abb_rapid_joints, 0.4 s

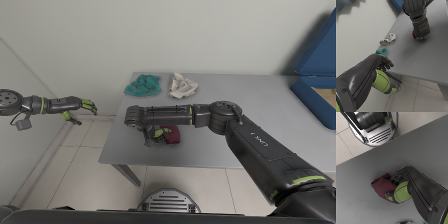R joints 72 -6 -95 82 61 -105 -28, 398 17 803, 40 -77 -50, -23 45 -86, 30, tips 15 24 125, 21 69 125, 4 69 125, -13 69 122, -28 71 110. L joints 49 91 -60 104 128 -45 -56, 419 373 899, 12 -16 -98, -63 75 -20, 60, tips 15 -10 125, 21 -84 126, 4 -84 125, -12 -85 121, -28 -87 109. Torso joints 367. Base. Head 1 50. Camera 99 6 1332, 64 1 -77, 3 -100 0
T_ROB_R: MoveAbsJ [71.7,-5.9,-95.0,82.4,61.4,-104.7,-28.5], vmax, fine, tool0;
T_ROB_R: g_MoveTo 30.2;
T_ROB_R: Set_thumb [15.2,23.8,124.5];
T_ROB_R: Set_index [21.1,69.1,125.3];
T_ROB_R: Set_middle [3.9,68.8,125.3];
T_ROB_R: Set_ring [-12.6,69.2,121.9];
T_ROB_R: Set_little [-27.6,71.4,109.6];
T_ROB_L: MoveAbsJ [49.3,91.1,-60.0,104.3,127.6,-44.8,-56.5], vmax, fine, tool0;
T_ROB_L: g_MoveTo 59.8;
T_ROB_L: Set_thumb [15.1,-9.6,124.7];
T_ROB_L: Set_index [20.9,-84.3,125.5];
T_ROB_L: Set_middle [4.0,-84.4,125.3];
T_ROB_L: Set_ring [-12.3,-84.8,121.4];
T_ROB_L: Set_little [-27.6,-87.1,109.2];
Set_torso [367.3];
Set_base [0.0,0.0,0.0];
Set_head [1.5,49.9];

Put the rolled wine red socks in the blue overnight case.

T_ROB_R: MoveAbsJ [71.9,-5.4,-94.0,83.3,62.0,-104.5,-28.9], vmax, fine, tool0;
T_ROB_R: g_MoveTo 39.4;
T_ROB_R: Set_thumb [15.2,19.9,124.5];
T_ROB_R: Set_index [21.1,74.2,125.3];
T_ROB_R: Set_middle [3.9,74.5,125.3];
T_ROB_R: Set_ring [-12.6,74.9,121.9];
T_ROB_R: Set_little [-27.7,76.9,109.6];
T_ROB_L: g_MoveTo 60.3;
T_ROB_L: Set_thumb [15.3,-8.8,124.7];
T_ROB_L: Set_index [20.8,-84.5,125.5];
T_ROB_L: Set_middle [4.0,-84.0,125.3];
T_ROB_L: Set_ring [-12.4,-84.6,121.4];
T_ROB_L: Set_little [-27.6,-87.0,109.2];
Set_base [-0.1,0.0,0.0];
